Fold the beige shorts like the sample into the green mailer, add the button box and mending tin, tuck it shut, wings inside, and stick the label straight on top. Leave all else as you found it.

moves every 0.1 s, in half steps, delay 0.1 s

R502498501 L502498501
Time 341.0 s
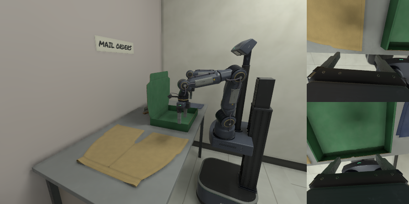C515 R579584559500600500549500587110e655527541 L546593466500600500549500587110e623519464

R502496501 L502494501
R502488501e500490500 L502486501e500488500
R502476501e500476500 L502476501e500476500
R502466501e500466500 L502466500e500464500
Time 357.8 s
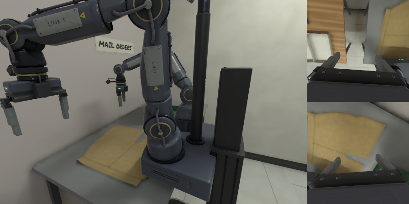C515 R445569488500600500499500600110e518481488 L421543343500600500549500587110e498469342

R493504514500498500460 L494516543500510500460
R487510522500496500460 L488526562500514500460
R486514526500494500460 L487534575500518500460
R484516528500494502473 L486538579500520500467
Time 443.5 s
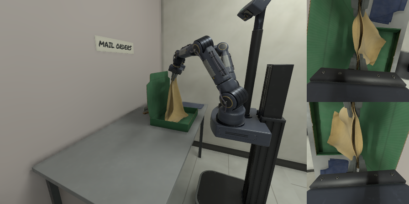C515 R551535596465594505410465525007e647476570 L542539566482589542589533468007e572479465

R473498508503500505500 L471502509503496505500
R473498508503498505500 L471500509503496505500
R473498508504498507500 L473500508503496505500
R479498507 L479500505503496505500
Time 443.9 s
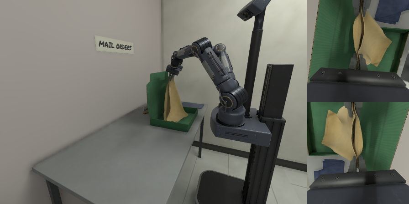C515 R544536598461592507411460523007e643478572 L534539569477587544588538472007e571481469

R486498503503500503500 L486498503503496503500
R494498499 L494496499
hold
hold
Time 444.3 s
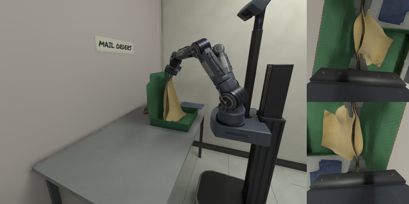C515 R542536599460591508412459523007e641478573 L532540570475586544588539473007e571481469

L501498498
hold
hold
hold
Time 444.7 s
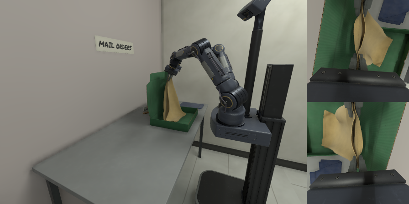C515 R542536599460591508412459523007e641478573 L532540570475586544588539473007e571481469

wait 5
R503500487498502500500 L499498486498502500500
R504502474496504501500 L498500474496504501500
R504508462494506501500 L496504466496506501500
R503514458494508501500 L496508464494508501500
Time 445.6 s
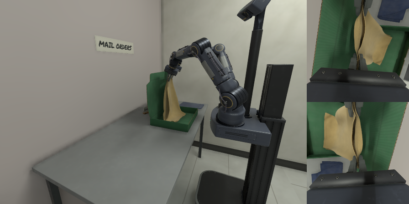C515 R542536596460591507412459525007e642478572 L532540567476587543587539471007e570481468

R501518467494508501500 L495510468492508502500
R499522478492508502500 L495514477493508504500
R499528486493506504500 L494522485495506503500
R498534490495506503500 L492528492497506503500
